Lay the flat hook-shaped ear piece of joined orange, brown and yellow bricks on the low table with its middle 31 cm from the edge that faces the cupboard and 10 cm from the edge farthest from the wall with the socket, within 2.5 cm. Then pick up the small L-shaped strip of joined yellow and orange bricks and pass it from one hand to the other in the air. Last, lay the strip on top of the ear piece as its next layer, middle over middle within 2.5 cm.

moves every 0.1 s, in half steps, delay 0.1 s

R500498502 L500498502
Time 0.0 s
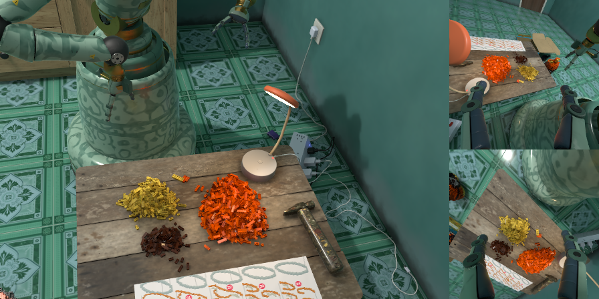C547 R449684450500600500549500587084t500451596i500549597e394618430 L518656498475549417404474514083t500550596i500451597e494655582

R498504502e505500494 L500504502e507500507
R498516502e518500480 L498516502e518502518
R500532500e545492452 L498532500e526510523
R498546500502500502500e547506456 L500544500e526518523
R494558501503500506500e522538486 L500552502500500502500e522522520
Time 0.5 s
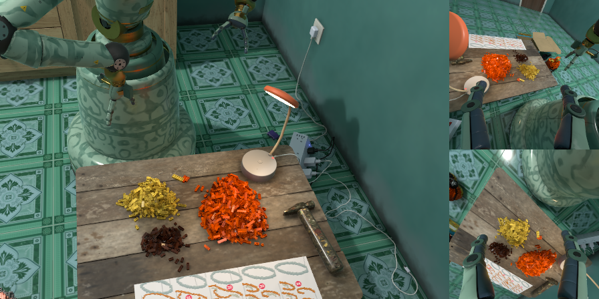C547 R449689450499600500549500587084t500450596i500549597e399617425 L518662498474549417404474514083t500550596i500451597e497656586

R494554503503500506500e506552499 L498550502e517526514
R496544504502500504500e506544497 L500540502500500500500e515528510
R494542503502500504500e506540497 L500538502e515528508
R494544503504500504500e506540497 L500538500e515528508
R494540503504500504500e506538497 L500536500e515528508
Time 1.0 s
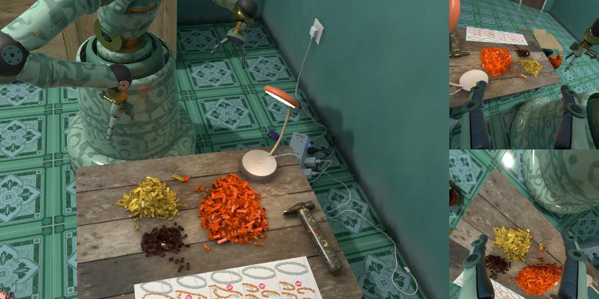C547 R448704451494600503549500587084t500450596i500549597e403628422 L518675498474549417405473514083t500550596i500451597e501663590

R496540504502500504500e506540497 L498534502e515526508
R496534504502500504500e511534491 L498528502e519524510
R496520502e516516485 L500516502498500498500e521518508
R498506502e511504489 Le516504506
Re500500498
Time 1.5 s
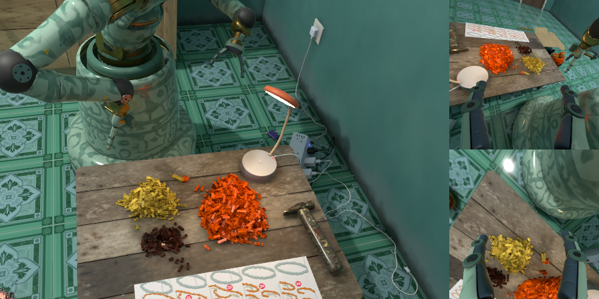C547 R447712451491599505549500587084t500450596i500549597e405637420 L518682498475549417404474514083t500550596i500451597e506669592

hold
hold
hold
hold
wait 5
R506500499498492498500
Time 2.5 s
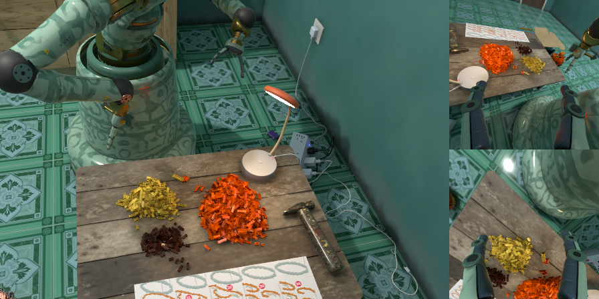C547 R447712452491599505549500587084t500450596i500549597e406637420 L518682498475549417404474514083t500550596i500451597e507669593

R517502496499480494500
R529506491497466490500
R542508486495452487500
R548508485493446485500
R550508485491444487500
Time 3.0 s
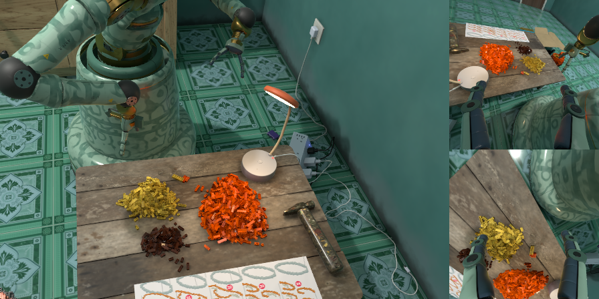C547 R456714449500600500516500599084t500450596i500549597e405644422 L518682498475549417404474514083t500550596i500451597e507669593

R550510485489442487500
R550510485487442487500
R550510485487444489500
R550508485485444490500
R550508485483444490500
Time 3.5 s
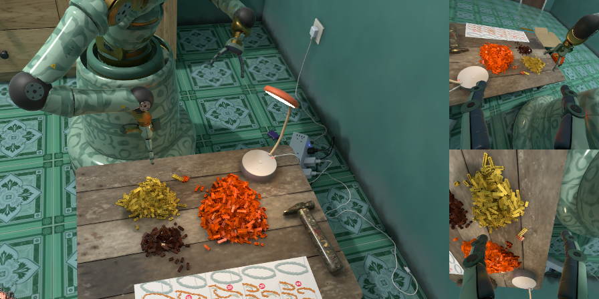C547 R471717444513599492463513592084t500450596i500549597e410654424 L518682498475549417404474514083t500550596i500451597e507669593

R550510485483444490500
R550510485481444492500
R550508485479444494500
R550508485479444494500
R550510485477446494500
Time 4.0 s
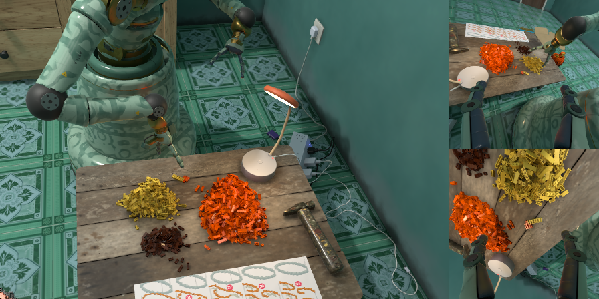C547 R483719440525596485427529561084t500450596i500549597e416659424 L518682498475549417404474514083t500550596i500451597e507669593

R550510485474446495500
R550508485474448497500
R550508485472448497500
R550510485470448497500
R550510485470450499500
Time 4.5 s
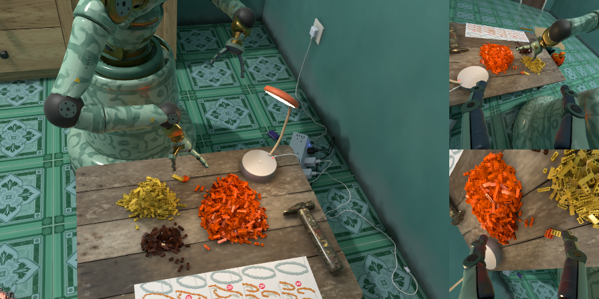C547 R498722436538590478409541510084t500450596i500549597e424664424 L518682498475549417404474514083t500550596i500451597e507669593

R550508485468450499500
R550508485466450499500
R550510485466452501500e545504494
R550510485466454503500e556492486
R550510485464454502500e560484482
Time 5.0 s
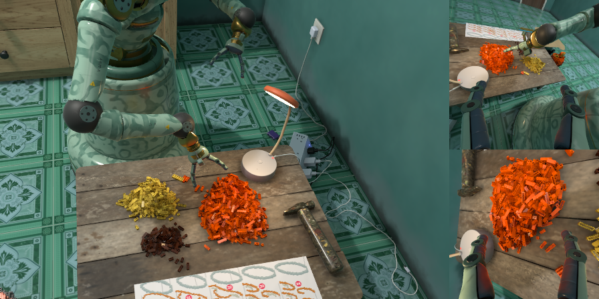C547 R514725431551581471419533451084t500450596i500549597e438665422 L518682498475549417404474514083t500550596i500451597e507669593

R550508485462456502500e564482486
R550508485459458504500e565482490
R546512485461460504500e563486496
R542518486465464505500e558490502
R531528489476476504500e551500511 L498498500
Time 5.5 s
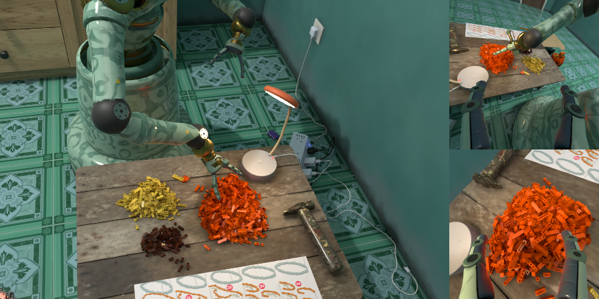C547 R526728427560572466443508418084t500450596i500549597e451661420 L518682498475549417404474514083t500550596i500451597e507669593

R521538494486488501500e540508518
R510544497e534514522
R504546496500498500500e530516523
R502536498e522514520
R502522500e517510516
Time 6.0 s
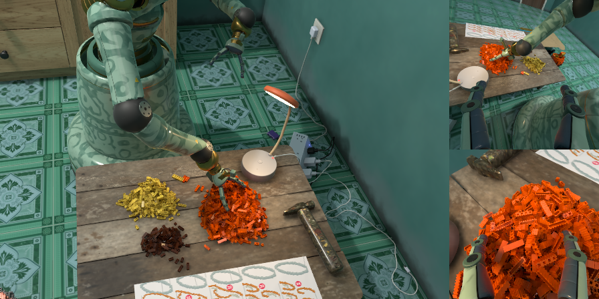C547 R531740425563569465451500413084t500450596i500549597e462663425 L518682498475549417404474514083t500550596i500451597e507669593

R500510500
R500502500
hold
hold
R498500500
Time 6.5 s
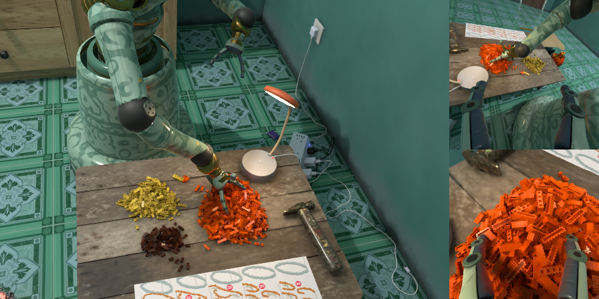C547 R531742425563570465451500413084t500450596i500549597e464665426 L518682498475549417404474514083t500550596i500451597e506669593

R498504500
R498508500
R500510500
R500510500
R498512500i500498501
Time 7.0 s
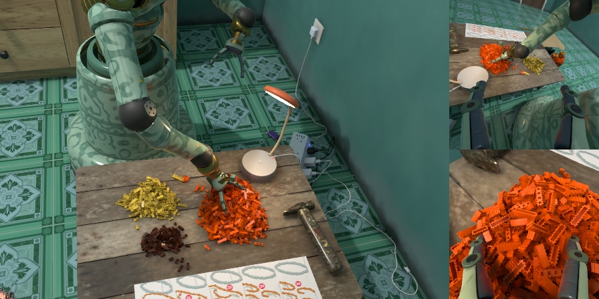C547 R531744425563569465451500413084t500449596i500551596e464666427 L518682498475549417404474514083t500550596i500451597e506669593

R498512500t500502501
R498498500i500497501
hold
R500498500i500496502
hold
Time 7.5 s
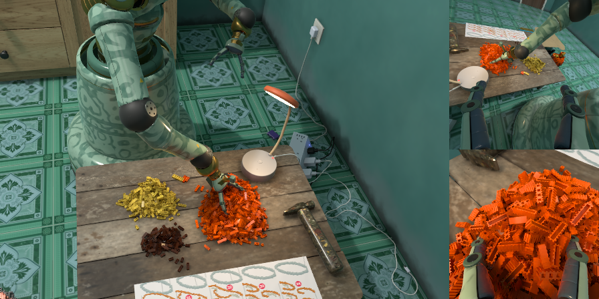C547 R531744425562570465451500413084t500450597i500550596e464666428 L518682498474549417404474514083t500550596i500451597e507669593

hold
hold
R500500500
R500502500i500496501
R500502502500500500500
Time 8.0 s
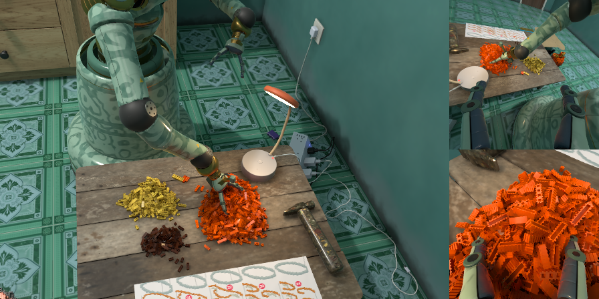C547 R531744425563570465451500413084t500451597i500550597e464666428 L518682498475549416404474514083t500550596i500451597e506669593

hold
hold
Ri500495502
hold
Ri500494502
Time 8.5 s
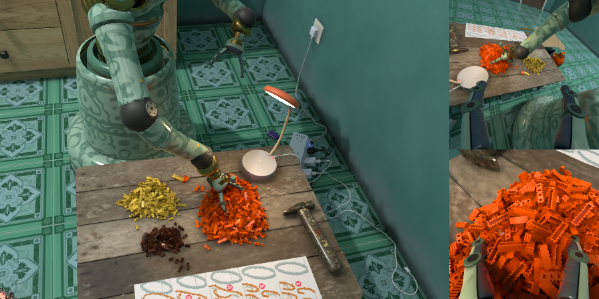C547 R531744425562569464451500413084t500451597i500551596e465666428 L518682498475549417404474514083t500550596i500451597e506669593

hold
hold
Ri500494503
Ri500493503
hold
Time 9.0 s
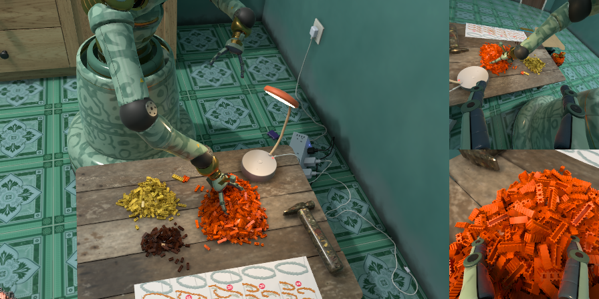C547 R531744425562569464451500413084t500451597i500551596e465666428 L518682498475549417404474514083t500550596i500451597e506669593

Rt500500499
hold
Ri500492503
hold
hold
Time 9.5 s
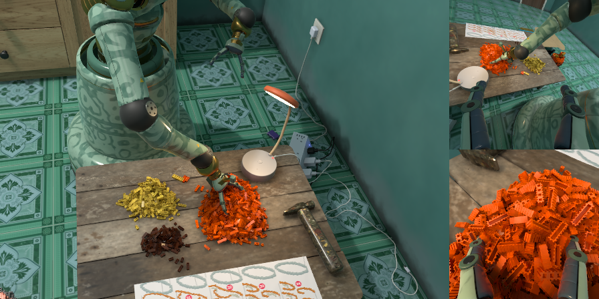C547 R531744425562569464451499413084t500450596i500550596e465666428 L518682498475549417404474514083t500550596i500451597e506669593

Rt500500501
Ri500492503
hold
Ri500491503
hold
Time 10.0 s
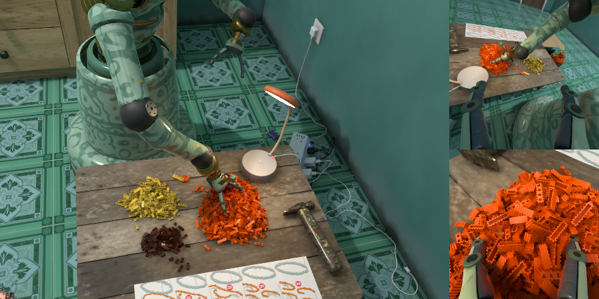C547 R531744425562569464451499413084t500450596i500550596e465666428 L518682498475549417404474514083t500550596i500451597e506669593

hold
hold
Ri500491503
hold
Rt500501500
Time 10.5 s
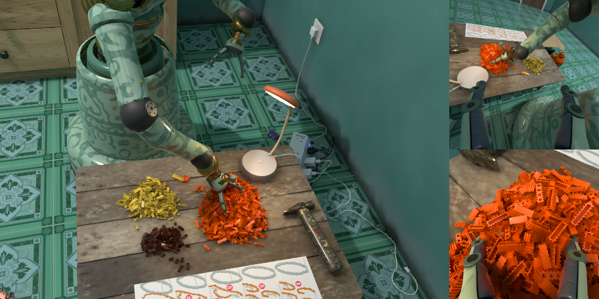C547 R531744425562569464451499413084t500450596i500550597e465666428 L518682498475549417404474514083t500550596i500451597e506669593

hold
Ri500490503
hold
Rt500501501
hold
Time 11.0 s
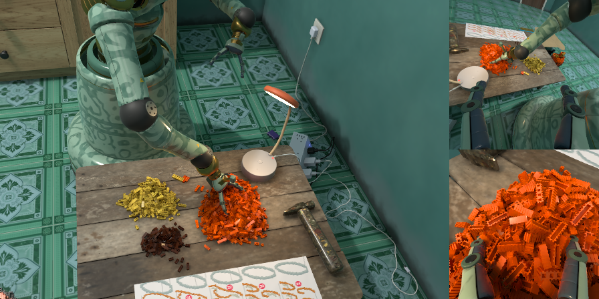C547 R531744425562569464451499413084t500450596i500550596e465666428 L518682498475549417404474514083t500550596i500451597e506669593

hold
R500488502i500490503
R498474500t500504500i500488501
R496464500t500511500i500489499e498474478
R490462499500502500500e500468476
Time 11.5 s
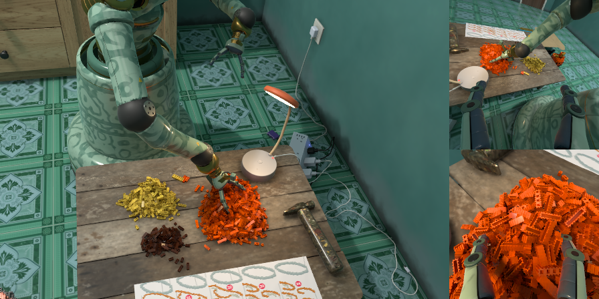C547 R531741425562570464451500413076t500453597i500540599e464665426 L518682498475549417404474514083t500550596i500451597e507669593

R484472498500504500500t500510499i500493498e498476482
R480488498t500507499i500497499e495488489
R478496498500504498500t500504500i500499500
R476496500500504500500t500507501i500484499
R476498498500504500500t500499500i500499500
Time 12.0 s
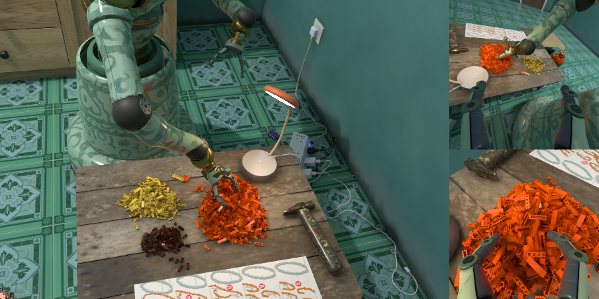C547 R526736425562569463448500415056t500466597i500532597e462659422 L518682498474549417404474514083t500550596i500451597e506669593

R478502498500504500500t500501500
R484514500t500500499
R488524499500502500500
R494532499
R498534502
